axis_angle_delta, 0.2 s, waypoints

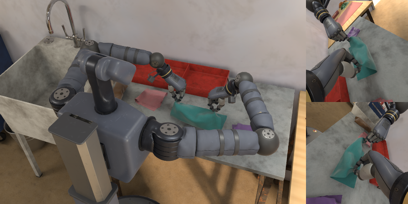R 488 -254 100, 3 -1 -100, -4 100 -1, 0, tips 14 42 123, 17 55 124, 7 45 63, -10 43 56, -22 42 51. L 477 -65 100, 3 0 -100, -5 100 0, 0, tips 15 -41 123, 17 -54 125, 7 -45 63, -10 -43 56, -22 -42 51. Base. Camera -539 -555 1141, 62 38 -68, 48 -88 -6

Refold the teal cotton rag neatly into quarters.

right position: 0.3 0.0 -1.5; rotation: -0.08 1.00 0.02 1.7; thumb: 0.3 1.5 -0.6; index: 0.2 -1.6 -0.7; middle: 0.0 0.0 0.0; ring: 0.0 0.0 0.0; little: 0.0 0.0 0.0
left position: 0.2 0.0 -1.5; rotation: -0.04 0.99 0.10 1.2; thumb: 0.3 -1.6 -0.6; index: 0.3 1.7 -0.7; middle: 0.0 0.0 0.0; ring: 0.0 0.0 0.0; little: 0.1 0.1 0.0
base: 0.0 0.0 0.0
